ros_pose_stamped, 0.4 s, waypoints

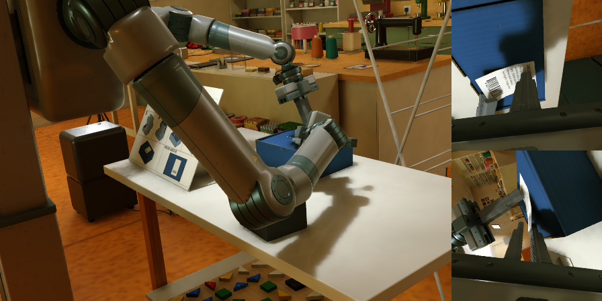R 663 2 106, 38 89 -25, -49 -3 -87, 14. L 748 32 93, 12 -34 -93, 99 7 10, 0. Base. Camera -246 -1100 516, 49 82 -29, 84 -54 -10
right_pose: {position: {x: 0.6633, y: 0.0024, z: 0.1060}, orientation: {x: -0.718, y: 0.330, z: 0.017, w: 0.613}}
right_gripper: {position: 0.0142}
left_pose: {position: {x: 0.7481, y: 0.0317, z: 0.0926}, orientation: {x: 0.678, y: 0.712, z: -0.083, w: 0.163}}
left_gripper: {position: 0.0000}
base: {forward: 0.0000, left: 0.0000, turn_left: 0.000}

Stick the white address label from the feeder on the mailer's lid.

right_pose: {position: {x: 0.6377, y: -0.0061, z: 0.1302}, orientation: {x: -0.718, y: 0.330, z: 0.018, w: 0.613}}
left_pose: {position: {x: 0.7478, y: 0.0317, z: 0.0845}, orientation: {x: 0.678, y: 0.712, z: -0.083, w: 0.162}}
